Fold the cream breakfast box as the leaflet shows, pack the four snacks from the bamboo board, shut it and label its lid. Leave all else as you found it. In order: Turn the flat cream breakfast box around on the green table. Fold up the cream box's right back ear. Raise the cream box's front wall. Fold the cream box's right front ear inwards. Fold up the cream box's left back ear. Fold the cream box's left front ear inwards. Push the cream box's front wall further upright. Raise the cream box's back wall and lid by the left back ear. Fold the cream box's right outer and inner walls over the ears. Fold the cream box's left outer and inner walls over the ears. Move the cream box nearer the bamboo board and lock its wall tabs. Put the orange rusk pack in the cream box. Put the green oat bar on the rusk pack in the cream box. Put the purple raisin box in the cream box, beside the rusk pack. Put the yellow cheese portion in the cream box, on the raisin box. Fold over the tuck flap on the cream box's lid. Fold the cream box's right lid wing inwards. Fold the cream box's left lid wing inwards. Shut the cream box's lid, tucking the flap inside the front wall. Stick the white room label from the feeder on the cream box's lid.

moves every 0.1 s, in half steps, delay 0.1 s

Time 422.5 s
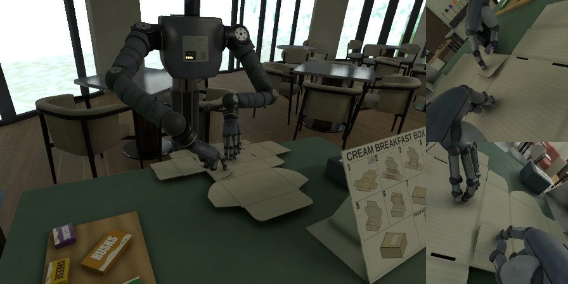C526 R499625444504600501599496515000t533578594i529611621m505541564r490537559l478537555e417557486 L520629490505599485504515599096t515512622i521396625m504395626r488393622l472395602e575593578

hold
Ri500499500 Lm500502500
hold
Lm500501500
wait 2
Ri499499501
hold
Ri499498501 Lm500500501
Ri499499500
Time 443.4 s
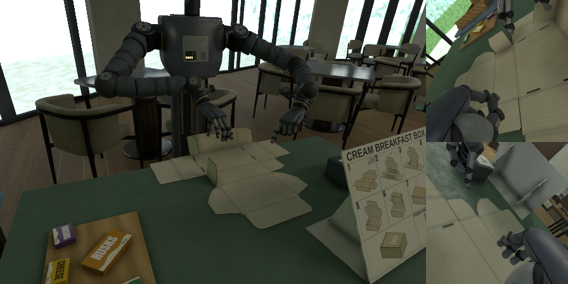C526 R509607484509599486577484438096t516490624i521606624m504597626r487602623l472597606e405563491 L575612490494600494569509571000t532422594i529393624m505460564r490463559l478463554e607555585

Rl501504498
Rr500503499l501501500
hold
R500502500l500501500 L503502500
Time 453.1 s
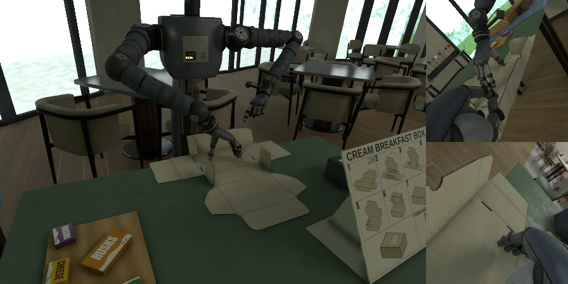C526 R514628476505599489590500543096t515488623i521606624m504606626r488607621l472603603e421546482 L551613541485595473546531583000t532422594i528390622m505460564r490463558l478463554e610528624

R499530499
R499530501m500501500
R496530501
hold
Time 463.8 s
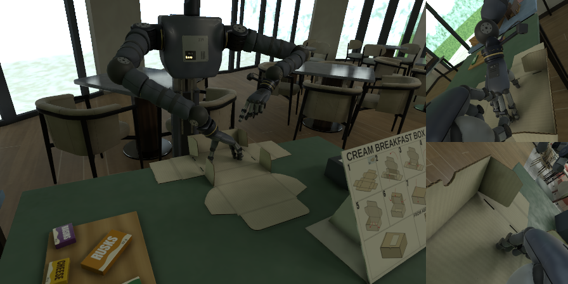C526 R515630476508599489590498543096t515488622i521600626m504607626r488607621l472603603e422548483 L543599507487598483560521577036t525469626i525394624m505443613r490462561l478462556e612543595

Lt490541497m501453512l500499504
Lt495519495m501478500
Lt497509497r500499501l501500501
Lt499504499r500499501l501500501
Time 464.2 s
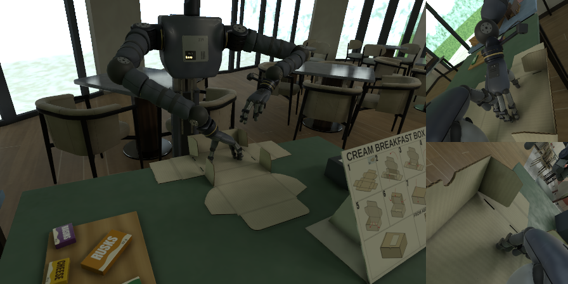C526 R515630476508599489590498543096t515489622i521600626m504607625r488607621l472603603e422548483 L543599507487598483560521577096t515511623i524394624m506395625r490461564l478461559e612543595

Lm500499500r500499501
Lr500499501
Rm500499500 Lr500499501
Lr500499501
Ri501492502
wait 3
Ri501493501
hold
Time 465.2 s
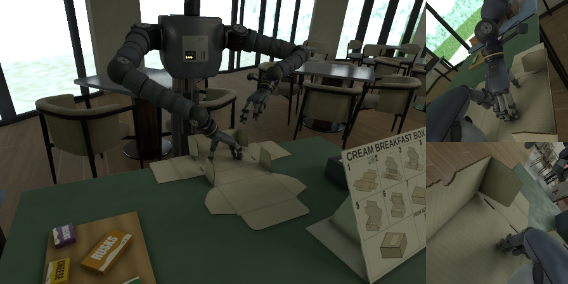C526 R515630476508599489590498543096t515489622i521600626m504607625r488607621l472603603e422548483 L543599507487598483560521577096t515512623i524394624m507394625r490460566l479461560e612543595

Ri501494501
Rm500499499
Ri501493502
Ri502492502 Lt500494501i500504501m500502500
Rt502503500m500501500 L507506480503506497500t500491501i500510501m500505500
Rm500501501 L512510459505512493500t500491501i500509501
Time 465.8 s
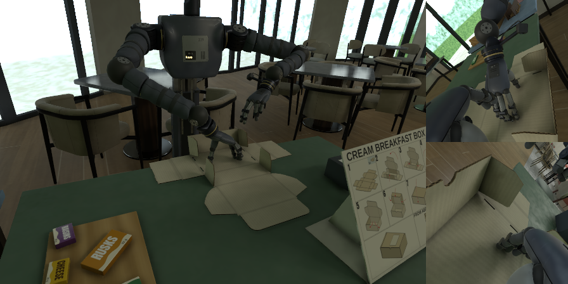C526 R515630476507599489590498543096t515489622i521601626m504606624r488607621l472603603e422548483 L543599506488598484561520576095t515507624i523399625m507396625r490460566l479461560e612544594

Ri502491502 L514512447503514492500t500493500i500507500m500505500
L512512445502516490500t500494500i500506500m500505500
Ri501491502 L514512447502516490500t500494500i500506500m500505500
L514512447503516492500t500493500i500507500m500505500e488502446
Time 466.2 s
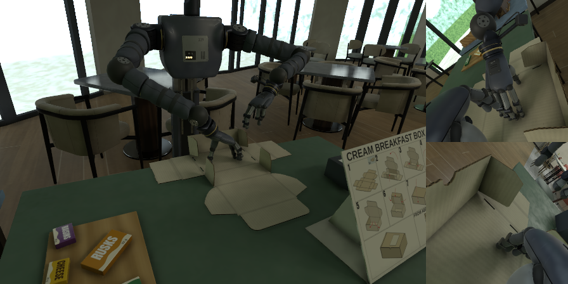C526 R515630476508599489590498543096t516489622i521601626m504607625r488607621l472603603e422548483 L545601497492599486570515570080t515499624i523407625m506402625r490460566l479461560e610546583

L514510447503516492500t500493500i500506500m500505500
L515510448502516490500t500494500i500506500m500505500
L515512448502514490500t500495500i500506500m500505500
Ri501490502 L515512448503514492500t500495500i500506500m500505500
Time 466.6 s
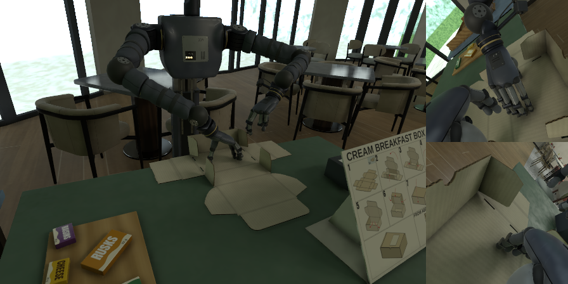C526 R515630476508599489590498543096t515489622i521601626m504607625r488607621l472603603e422548483 L548603486498599489578509561065t515492624i523415625m506408625r490460566l479461560e607547572

L512512448505516490500t500495500i500505500m500505500
Rt502503501m501500500 L514512447503516489500t500496500i500505500m500505500
L514512447502516490500t500496500i500505500m500505500
L514512450503516492500t500497500i500505500m500505500
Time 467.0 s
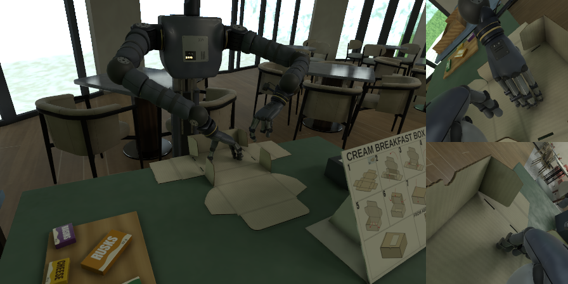C526 R515630476508599489590498543096t515488622i521601626m504606625r488607621l472603603e422548483 L551605476504600491585501552054t515486624i523422625m506414625r490460566l479461560e601548560

Ri501491502 L512514454503514492500t500496500i500504500m500505500
L512516457502512493500i500504500m500505500
Rm499500500 L510518466500508494500t500497500i500504500m500505500
Rt503503501 L508520476502506496500t500497500i500504500m500505500
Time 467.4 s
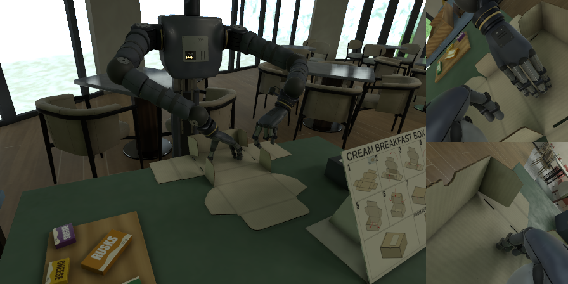C526 R515630476508599489590498543096t515488622i521600626m505607625r488607621l472603603e422548483 L554607467508599492590496543044t515482624i523427625m506420625r490460566l479461560e595549552

L508526485t500496500i500504500m500505500e488504487
L505528490i500504500m500505500e492504491
L505528493t500496500i500504500m500505500
L503528494t500496500i500504500m500505500
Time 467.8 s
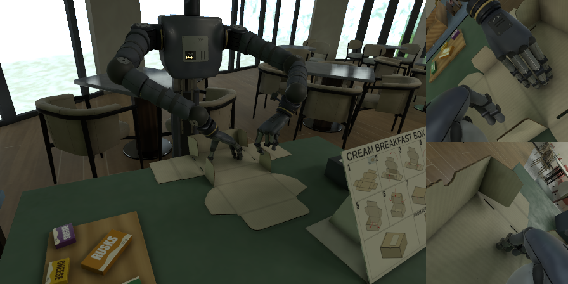C526 R515630476508599489590498544096t516488622i521600626m504607625r488607621l472603603e422549483 L555612465509599493591494541035t515479624i523432625m506426625r490460566l479461560e593551549

L504528496t500496500i500504500m500505500
L504528496t500496500i500504500m500505500
L504526496499500501500t500496500i500504500m500505500
L504524496497500503500t500496500i500504500m500505500
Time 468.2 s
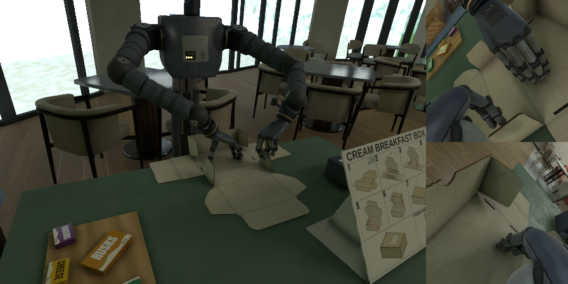C526 R515630476508599489590498544096t516488622i521600626m504607625r488607621l472603603e422549483 L555617464509599493591495541024t515474624i523437625m506432625r490460566l479461560e592553549

L506518497t500496500i500504500m500505500
Rt503503500 Lt500496500i500504500m500505500
L502502496501500501500t500496500i500504500m500505500
Lt500496500i500504500m500505500
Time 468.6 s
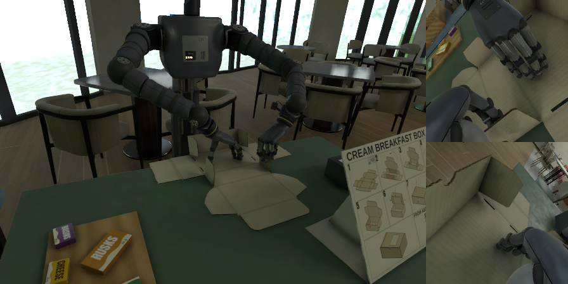C526 R515630476508599489590498544096t516488622i521600626m504607625r488607621l472603603e422549483 L556620464508599491591496541014t516469624i523442625m506439625r490460566l479461560e591555550

Lt499496500i500505500m500505500
Lt499496500i500505500m500505500
Lt500496500i500505500m500505500
Lt500495500m500505500
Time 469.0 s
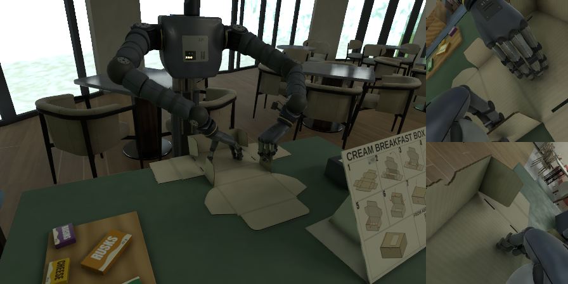C526 R515630476508599489590498544096t516488622i521601626m504607625r488607621l472603603e422548483 L555620464508599492591496541004t515465624i524447626m506445626r490460566l479461560e591555550

Rm501500500 Lt500497500i500501500m500504500
Lt500495498i499503498m500502498l500499499
Lt501490496i498506497m500503497r500500497l500500498
Rm500499500 Lt502486495i498508497m499505497l501500497
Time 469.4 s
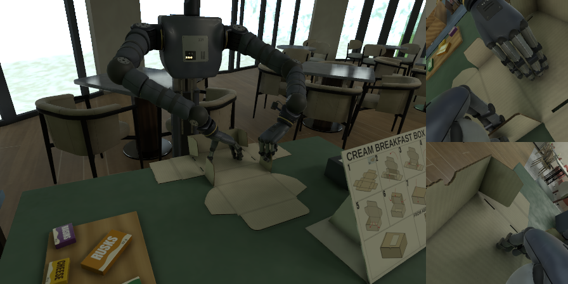C526 R515630476508599489590498544096t516488622i521601626m504607625r488607621l472603603e422548483 L555620464508599492591496541000t515463624i524448625m506448625r490460566l479461559e591555550

Li498507497m499505497r500500497l501500497
Li498508497r500500497
Lr500500497l501499497
Lm500505498r500500497
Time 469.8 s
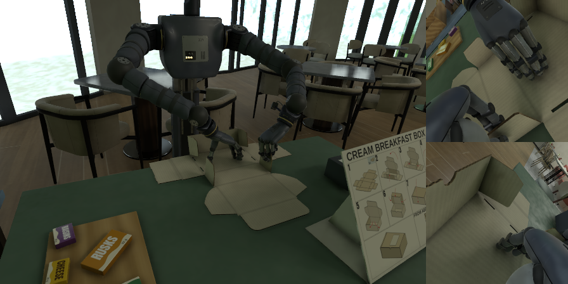C526 R515630476508599489590498544096t516488622i521601626m504606625r488607621l472603603e422548483 L555620464508599492591496541000t515462624i523449625m506448624r490460561l479461556e591555550

hold
Lt501487495r500499497l500500498
hold
L501502499
L497492511r499499498l500499499
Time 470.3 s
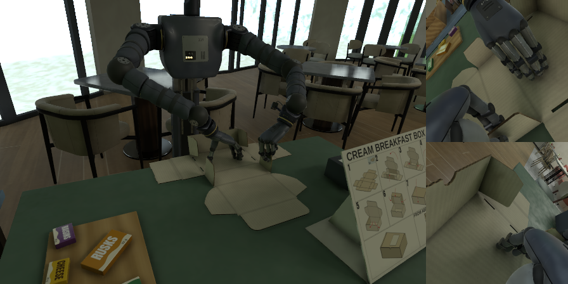C526 R515630476508599489590498544096t516488622i521601626m504606625r488607621l472603603e422548483 L555620464508599492591496541000t515462624i523449625m506448625r491459558l479460553e591555550

L490482525501498501500
L486482532500498500500
R493530501500500506500 L483486535496498498500m500504498r500498499l500499499
L483490535492498497500
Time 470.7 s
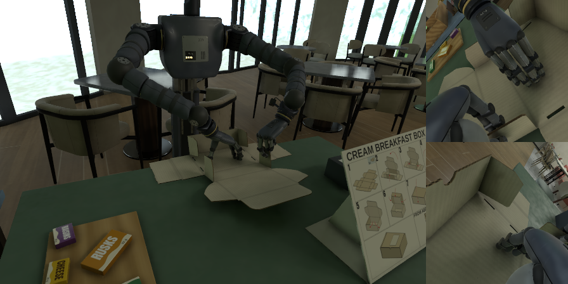C526 R515630476507599489590498544096t516489622i522601626m504606625r488607621l472603603e422549483 L553616470509599490590497543000t513462624i523449625m506449625r490458556l478459552e596553555

L484492533485500495500e529486538
L484498530478500490500
L486502529474500489500t505487496
Rm500501500 L486506529472500487500
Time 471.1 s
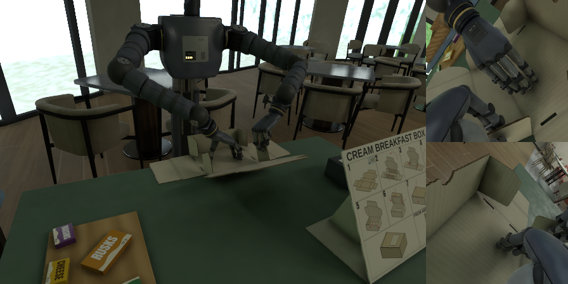C526 R515630476507599490590498544096t516489622i522601626m504606625r488607621l472603603e422549483 L551614475515595474590498544000t513462624i523449625m506449624r490457556l478458551e602551564

Ri499490502 L486510529471502486500
L485512528471502486500
L485514528474500489500
Ri499490502 L486518529476500492500
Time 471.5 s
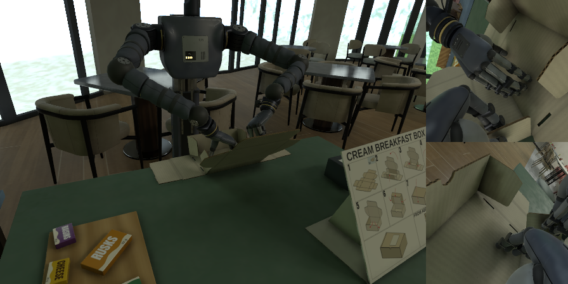C526 R515630476507599489590498544096t516489622i522601626m504607625r488607621l472603603e422549483 L549615480524587456590498544000t513462624i523449625m506449624r490457556l478458551e605554573

L486524532483500494500
L484528533490500498500t506486495
Ri499490502m500500501 L486532532
L492524521500500500500
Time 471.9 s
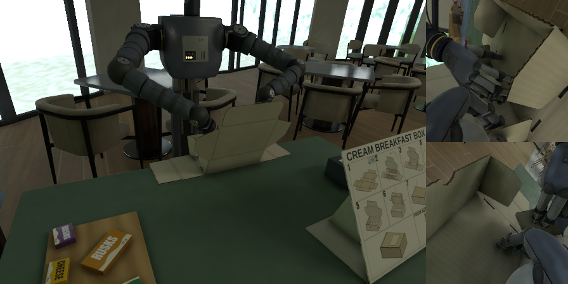C526 R515630476507599489590498544096t515489622i521601626m504607625r488607621l472603603e422549483 L545618487527579445590500544000t513462624i523449625m506449624r490457556l478458551e605559580

hold
Rm500499500
hold
Ri499490502
hold
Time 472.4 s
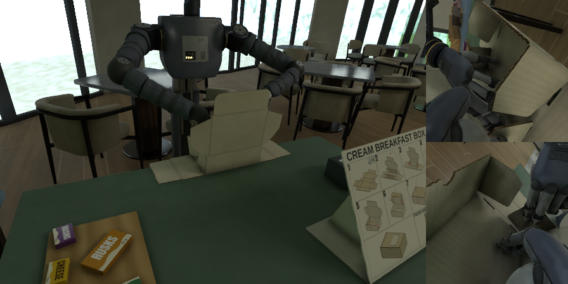C526 R515630476507599489590498544096t515489622i521601626m504606625r488607621l472603603e422549483 L545619488527579445590500544000t514462624i523449625m506448624r490457556l478458551e605560581

hold
hold
Ri499490502
hold
hold
Rm500498500
Lt507486495i498508497m499503499
hold
hold
hold
Ri499490502m501499501
hold
hold
hold
Rm501500501
hold
hold
Ri498491502
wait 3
Lt505486495i499509496m500502499
Rm500501500
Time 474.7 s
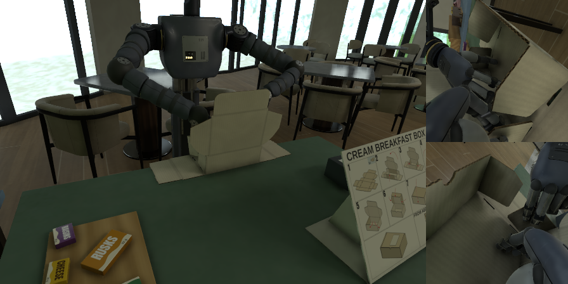C526 R515630476508599489590498544096t516489622i521600626m504606625r488607621l472603603e422549483 L545619488527579445590500544000t514462624i523449626m506448624r490457556l478458551e605560581

hold
Ri499492501
hold
hold
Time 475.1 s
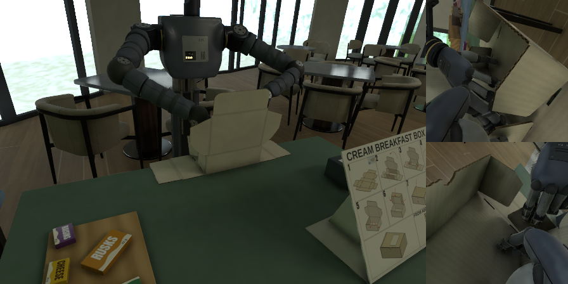C526 R515630476508599489590498544096t515489622i520601625m504606625r488607621l472603603e422549483 L545619488527579445590500544000t515462624i525449625m506448624r490457556l478458551e605560581

hold
Ri499490502
Ri499489503
hold
Ri499490502
